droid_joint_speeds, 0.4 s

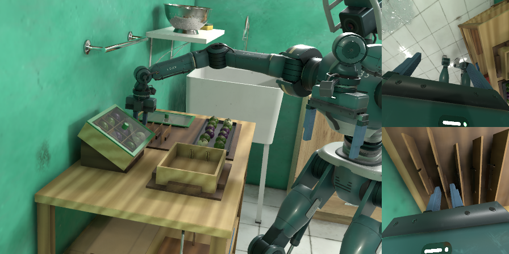R joints 97 72 -121 54 -73 72 -63, 425 -639 797, 0 0 -100, -67 74 0, 23. L joints 110 45 -91 93 -75 102 -131, 476 223 1030, 0 0 -100, 0 -100 0, 110. Torso joints 316. Base. Camera 1286 724 1318, -61 -74 -30, -79 61 9

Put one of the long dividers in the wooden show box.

[0.00, 0.00, 0.00, 0.00, 0.00, 0.00, 0.00, 1.00, 0.00, 0.00, 0.00, 0.00, 0.00, 0.00, 0.00, 0.00, 0.000, 0.000, 0.000, 0.000]
